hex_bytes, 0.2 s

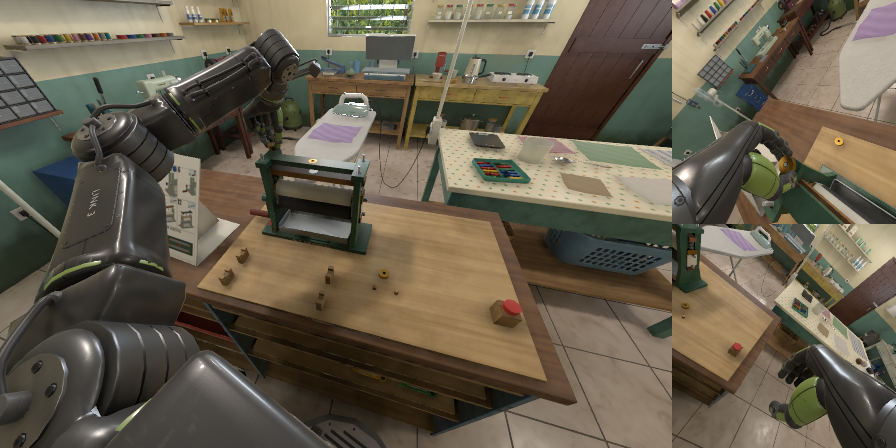R 449 183 34, 0 100 0, 26 0 96, 34, tips 15 22 125, 21 72 125, 4 71 125, -12 72 121, -27 74 109. L -170 245 596, 0 100 0, 70 0 -72, 20, tips 16 -31 124, 24 -65 125, 6 -67 125, -10 -40 65, -21 -40 59. Base. Head 30 42. Camera 526, 0 67 74, 100 0 0

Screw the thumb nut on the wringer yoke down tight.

80B7F87FB800800800A5B8008008008008008008008008008008008008008008007E17FE8047F17F4D86F7080F7757BF7F484E7E97FC83D7E380080080080C8007EE800800800800800
